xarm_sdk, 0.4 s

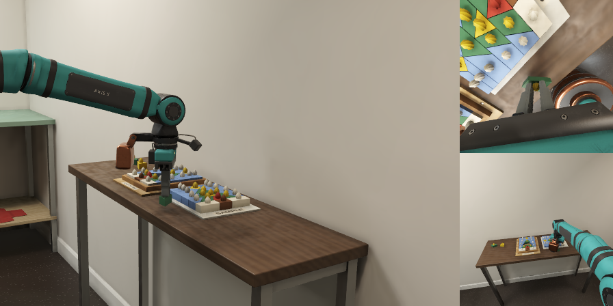R 660 138 53, 1 0 -100, -34 -94 0, 14. Camera 312 -1240 437, 35 92 -19, 93 -36 3
arm.set_servo_cartesian([660.3, 138.1, 53.5, -179.9, -0.3, -20.1])
arm.set_gripper_position(105)

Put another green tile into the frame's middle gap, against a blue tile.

arm.set_servo_cartesian([681.6, 217.5, 99.8, -179.9, -0.3, -21.1])
arm.set_gripper_position(52)
